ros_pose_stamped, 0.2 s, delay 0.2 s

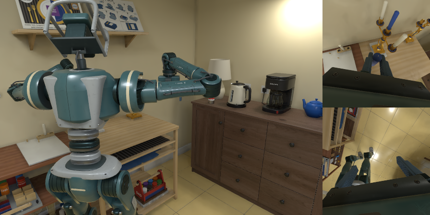R 298 -333 410, 0 0 -100, 0 -100 0, 110. L 538 358 431, 66 26 -70, 36 -93 0, 20. Base. Camera -830 -474 696, 95 16 -28, 16 -99 -2
right_pose: {position: {x: 0.2979, y: -0.3335, z: 0.4104}, orientation: {x: -1.000, y: 0.000, z: -0.001, w: 0.001}}
right_gripper: {position: 0.1100}
left_pose: {position: {x: 0.5378, y: 0.3584, z: 0.4307}, orientation: {x: -0.907, y: -0.169, z: -0.379, w: 0.071}}
left_gripper: {position: 0.0203}
base: {forward: 0.0000, left: 0.0000, turn_left: 0.000}

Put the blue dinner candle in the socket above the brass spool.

right_pose: {position: {x: 0.2995, y: -0.3351, z: 0.4092}, orientation: {x: -1.000, y: 0.000, z: 0.000, w: 0.002}}
left_pose: {position: {x: 0.5394, y: 0.3569, z: 0.4303}, orientation: {x: -0.907, y: -0.169, z: -0.378, w: 0.072}}
left_gripper: {position: 0.0120}
base: {forward: 0.0588, left: -0.0373, turn_left: -0.031}
